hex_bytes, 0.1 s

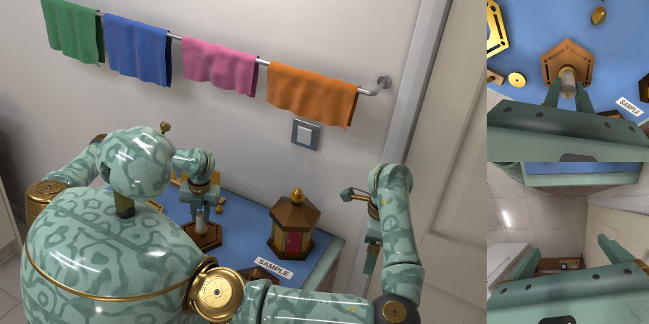R 333 845 799, 1 100 0, 33 0 94, 110. L -91 1026 1089, 1 100 2, 99 0 -16, 27. Base. Camera 1119, 2 60 80, 100 -4 0

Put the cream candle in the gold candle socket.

80080080080080080000080A7FC863800800800CAF800800800
